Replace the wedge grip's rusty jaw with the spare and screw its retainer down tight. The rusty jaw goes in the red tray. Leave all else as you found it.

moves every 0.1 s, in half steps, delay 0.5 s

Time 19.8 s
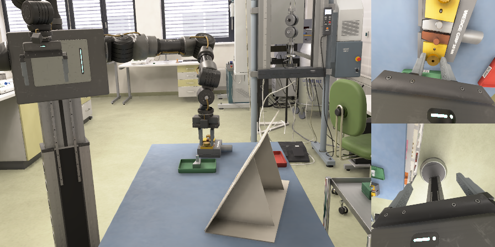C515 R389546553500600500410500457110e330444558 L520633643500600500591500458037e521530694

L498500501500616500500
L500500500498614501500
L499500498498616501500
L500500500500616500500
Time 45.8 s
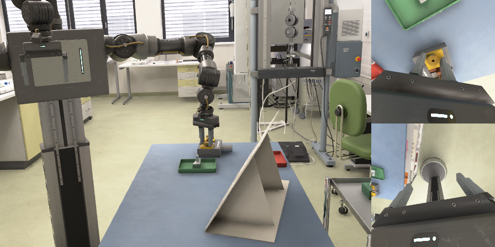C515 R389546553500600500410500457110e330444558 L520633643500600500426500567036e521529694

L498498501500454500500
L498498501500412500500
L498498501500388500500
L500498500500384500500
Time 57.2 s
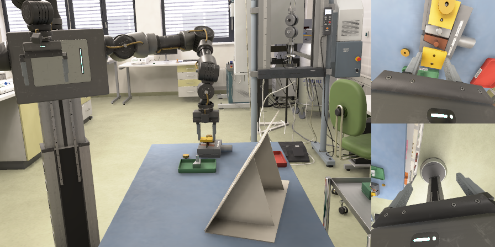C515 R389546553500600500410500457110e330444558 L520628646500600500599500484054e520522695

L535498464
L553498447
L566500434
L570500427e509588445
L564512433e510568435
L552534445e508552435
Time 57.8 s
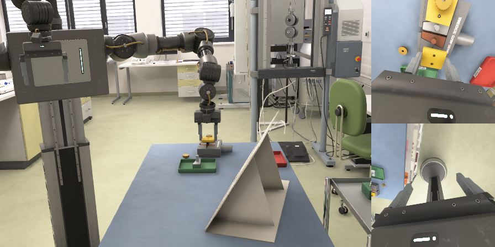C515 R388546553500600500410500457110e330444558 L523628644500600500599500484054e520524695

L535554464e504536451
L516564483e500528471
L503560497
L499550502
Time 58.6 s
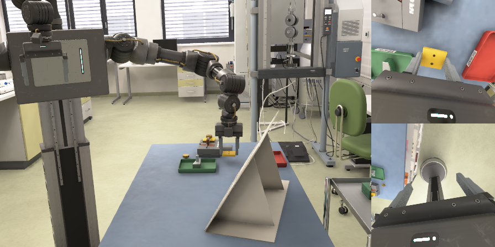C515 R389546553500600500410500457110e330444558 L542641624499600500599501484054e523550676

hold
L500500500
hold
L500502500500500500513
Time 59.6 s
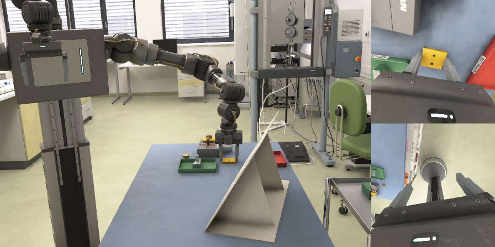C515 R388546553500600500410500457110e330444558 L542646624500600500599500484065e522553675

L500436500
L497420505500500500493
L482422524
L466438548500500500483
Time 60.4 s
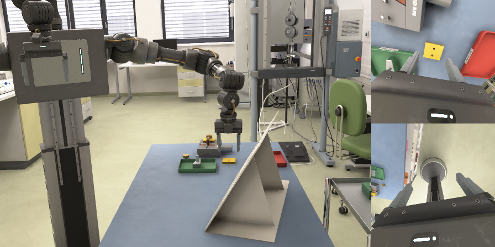C515 R389546553500600500410500457110e330444558 L541630626500600500599500484060e523544680

L451500567
L462500553e485454527
L473504537
L483508522
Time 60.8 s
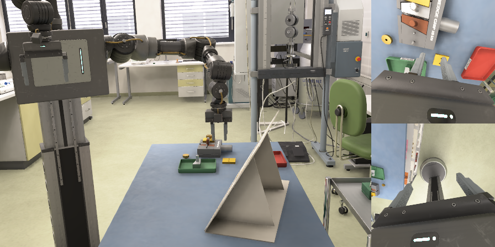C515 R389546553500600500410500457110e330444558 L532626639501600500599499484040e522532691

L493506512
L497502503500500500497
hold
hold
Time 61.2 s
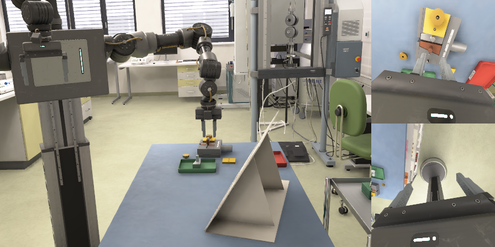C515 R388546553500600500410500457110e330444558 L522626652500600500599500484035e518518699

hold
hold
hold
hold
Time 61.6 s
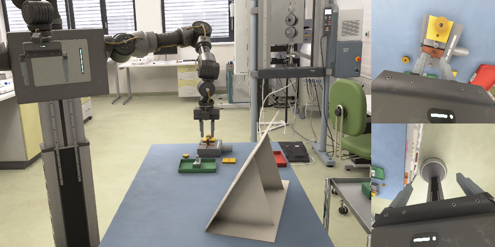C515 R389546553500600500410500457110e330444558 L521627654500600500599500484032e518517700

L500520500
L500538500
L500540500
L501530502
L500516500
hold
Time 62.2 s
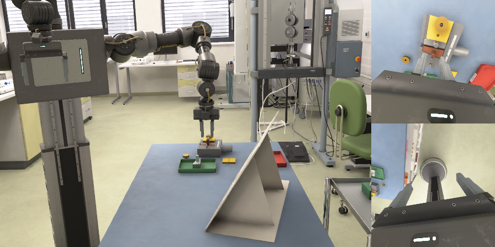C515 R389546553500600500410500457110e330444558 L521627654500600500599500485032e518518699

L498500501
L498500501500500500469
hold
hold
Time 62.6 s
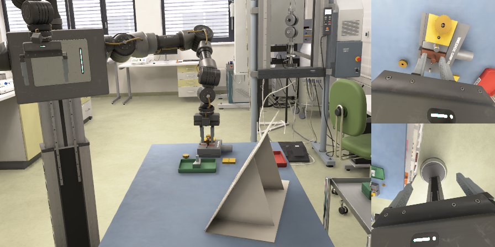C515 R389546553500600500410500457110e330444558 L521634654500600500599500484032e519522698

hold
hold
hold
L500488500
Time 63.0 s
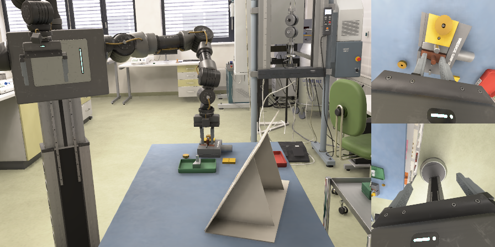C515 R388546553500600500410500457110e330444558 L521635654500600500599500485020e519522698

L500470500
L500452500
L499440498
L510436493500504500500
L532442482500512500500
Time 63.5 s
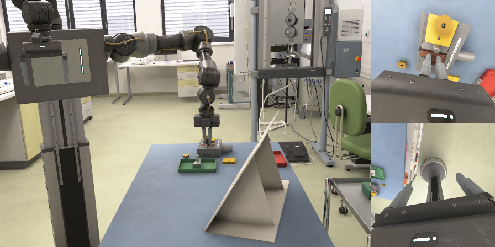C515 R389546553500600500410500457110e330444558 L521634654500600500599500485011e519522698

L560460470500520500500
L581482457500528500500
L596496453500532500500
L602500449499534498500
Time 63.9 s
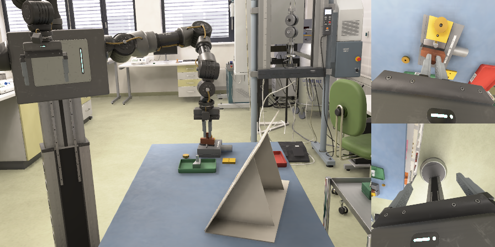C515 R389546553500600500410500457110e330444558 L521625654500600500599500484011e518517700

L588498453499532498500
L572498462499526498500
L563498467499522498500
L559500468499522498500e516534441
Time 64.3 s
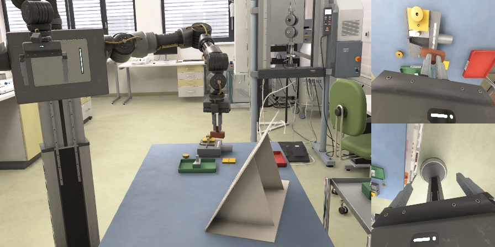C515 R389546553500600500410500457110e330444558 L538618646499600500594501465011e520522696

L559500468502522499500e515512433
L565498466501522498500e514500429
L567500465501522498500e513498419
L569510465499524498500e511502405
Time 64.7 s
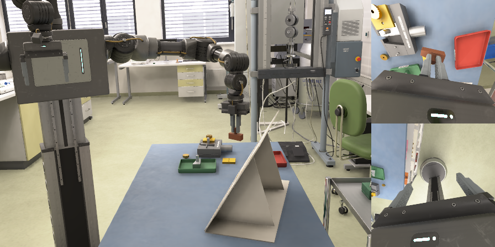C515 R389546553500600500410500457110e330444558 L553618638499600500586500449011e522533689

L567520465499524498500e508504387
L553536476501518498500e496508397
L535546485501510496500e494516423
L517544495501506496500e494520458
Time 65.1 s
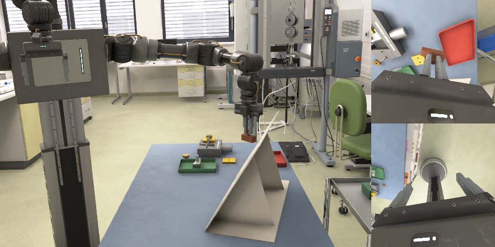C515 R389546553500600500410500457110e330444558 L565619632499600500577501436011e525537676

L504532501e498516480
L501516502e498508494
Le501504496
hold
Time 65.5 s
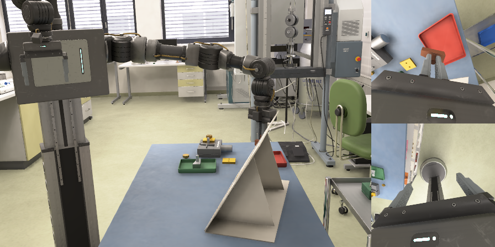C515 R389546552500600500410500457110e330444558 L578626625499600499567500426011e526540650

hold
hold
L500510500
L499524502
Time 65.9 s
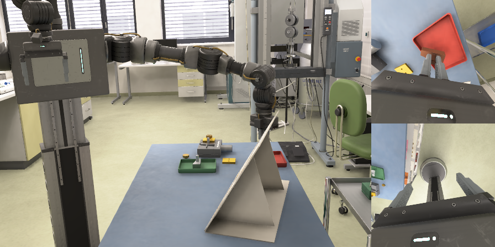C515 R389546553500600500410500457110e330444558 L578631625500600500566500425011e525542648

L498528501
L500522500
L500514500
L500506500
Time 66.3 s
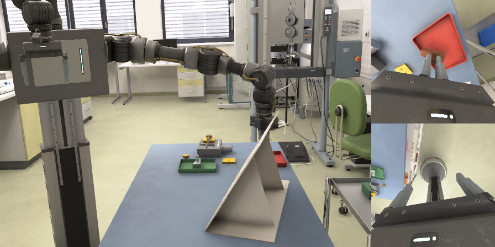C515 R389546553500600500410500457110e330444558 L578632625500600500566500425011e525543647

hold
hold
hold
L500502500500500500521
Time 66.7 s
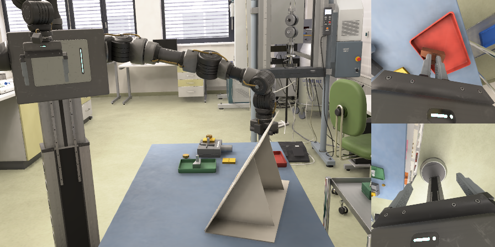C515 R389546553500600500410500457110e330444558 L578637625500600500566500425011e524546644

hold
hold
hold
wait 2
L498494501
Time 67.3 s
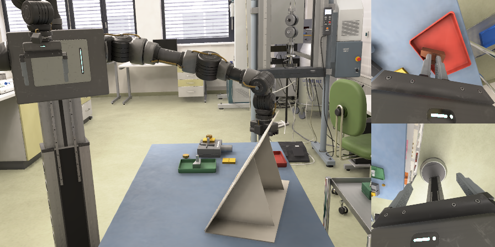C515 R389546553500600500410500457110e330444558 L578637625500600500566500425011e524547642

L498478501
L498460501
L489438497500502500500
L474426495500508500500e516444575
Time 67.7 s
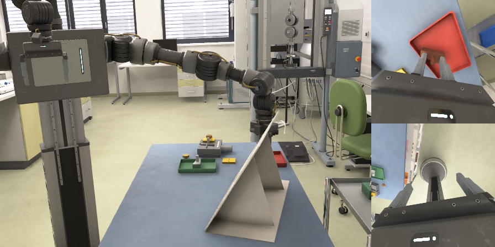C515 R389546553500600500410500457110e330444558 L578638625500600500566500425032e524547642

L445444491500518500500e512452584
L417474487501526502500e501470581
L401492484501530502500e499484567
L396498481499532502500
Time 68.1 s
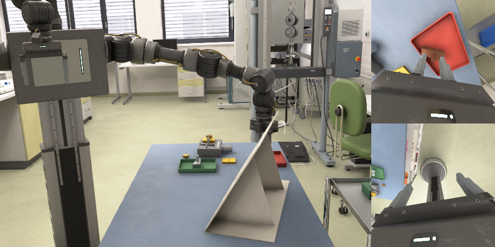C515 R389546553500600500410500457110e330444558 L578634625500600500566500425032e525544646

L394500479499532502500
L394500479501532502500
L392502482501534502500
L392502482499534502500
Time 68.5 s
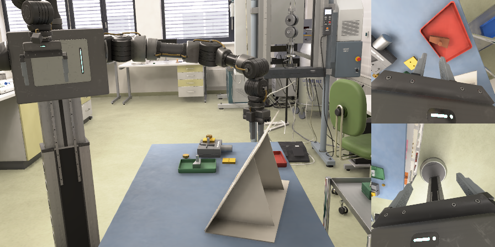C515 R388546553500600500410500457110e330444558 L568623623501600500557500418032e527535663

L394502481499532502500
L394502479501534502500
L396502481501534502500
L401504482501532502500
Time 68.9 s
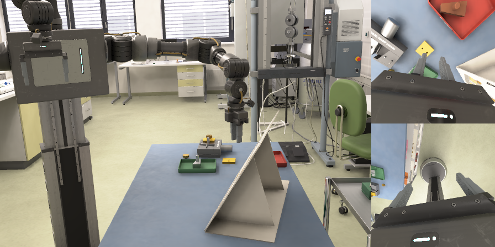C515 R389546553500600500410500457110e330444558 L544622619501600500534500406032e526533673

L416514485501526502500e502512466
L436524490501518502500e502510464
L462528492501510502500e501510477
L484526496
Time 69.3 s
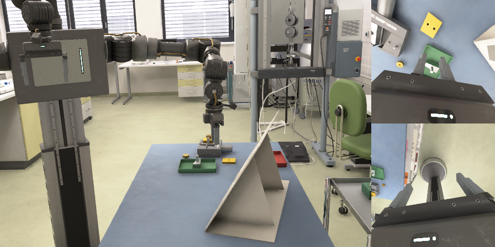C515 R389546553500600500410500457110e330444558 L522623615501600500510500401032e526535671

L498516499500502500500
hold
hold
L510504491
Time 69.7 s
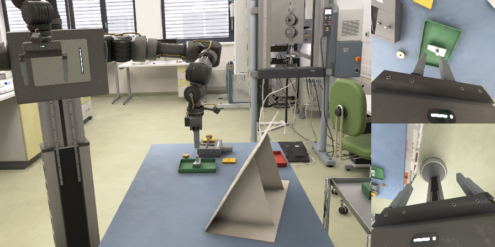C515 R388546553500600500410500457110e330444558 L507625613500600500495500400032e527536666

L520512484
L519526486
L508538493
L502536499
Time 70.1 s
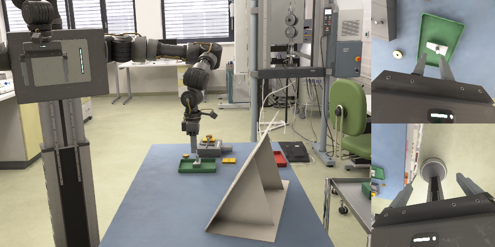C515 R389546553500600500410500457110e330444558 L506629612500600500492500400032e527538664

L499526502
L499512502
hold
L499500498
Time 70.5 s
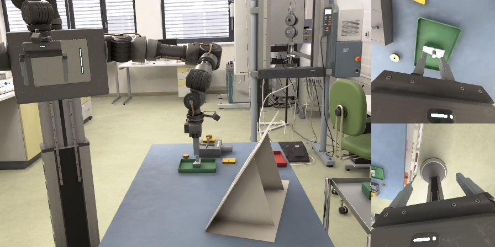C515 R388546553500600500410500457110e330444558 L508632610500600500492500400032e526539662

L499500498500500500468
hold
hold
hold
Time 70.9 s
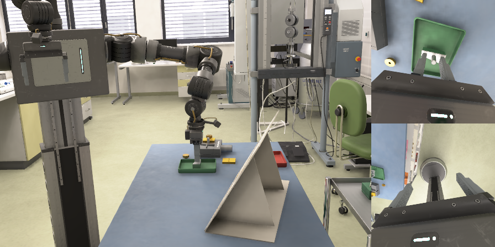C515 R389546553500600500410500457110e330444558 L509637610500600500492500400032e526542661

hold
hold
hold
hold
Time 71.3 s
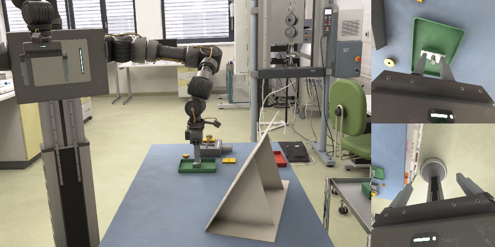C515 R389546553500600500410500457110e330444558 L509638610500600500492500400032e526542661

L500498500
L500486500
L500468500
L500448500
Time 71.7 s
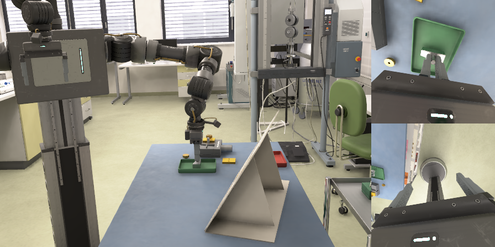C515 R389546553500600500410500457110e330444558 L509637610500600500492500400012e526542661

L499436502
L498438501e504468505
L498450501e504470505
L500464500e502474501
L500476500500494500500e502476499
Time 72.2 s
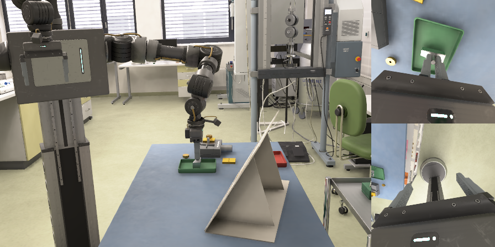C515 R389546553500600500410500457110e330444558 L509635610500600500492500400012e526541662

L499486498500468500500e502482499
L499494498500440500500e502484499
L500498500500426500500
L501498502500428500500
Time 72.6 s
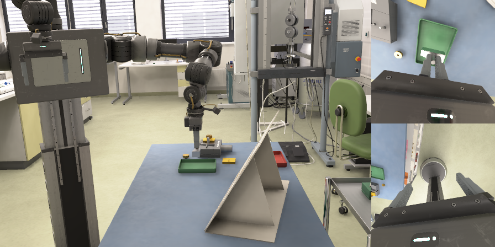C515 R388546553500600500410500457110e330444558 L508623610500600500492500400012e527535663

L502498514500446500500
L506496525500466500500
L511498543500472500500
L515498556500468500500
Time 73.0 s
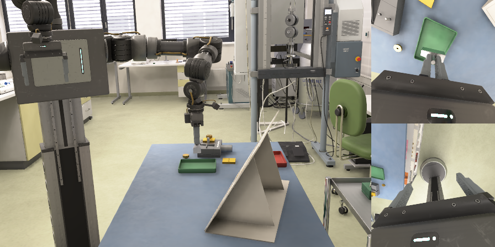C515 R389546553500600500410500457110e330444558 L509620610500600500521500402012e527531663

L517498564500464500500
L517498566500460500500
L517498566500460500500
L517496564500462500500
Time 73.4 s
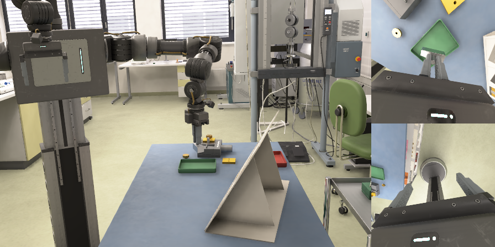C515 R389546553500600500410500457110e330444558 L509620612500600500552500414012e527531666

L517496564500462500500
L517498566502460499500
L517498566502460499500
L519498563500462500500
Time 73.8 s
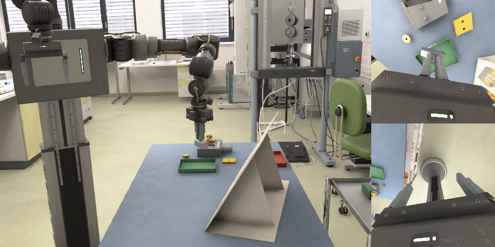C515 R389546553500600500410500457110e330444558 L513620627500600500574500433012e524530683

L518498561500464500500
L515500556500466500500
L509514539499476498500e484500532
L505530524499486498500e495504512
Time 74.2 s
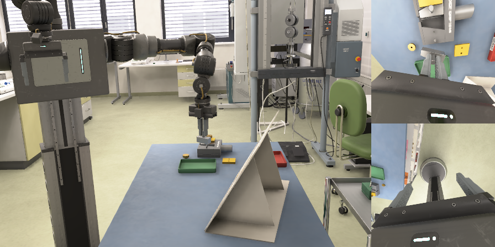C515 R389546553500600500410500457110e330444558 L517620640500600500590500457012e520528697

L502534508e501506498
L501526502500498500500
L500514500
hold
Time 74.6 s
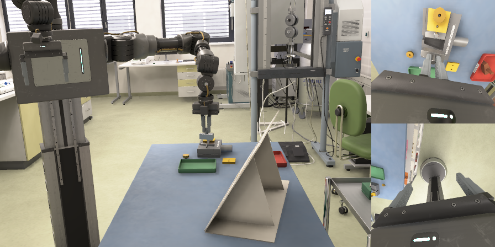C515 R389546553500600500410500457110e330444558 L521621652500600500598500481012e514526707

L498498501
hold
hold
L498498499
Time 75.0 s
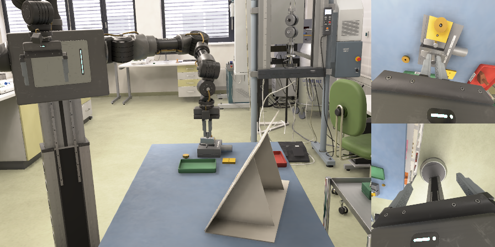C515 R389546553500600500410500457110e330445558 L521627654500600500599500485012e515527706

hold
L498502499
L498506501
L498508501
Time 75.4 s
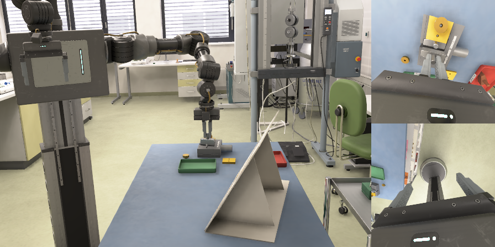C515 R389546553500600500410500457110e330445558 L521627654500600500599500485011e515527706

L500508500
L500510500
L500510500
L498508501
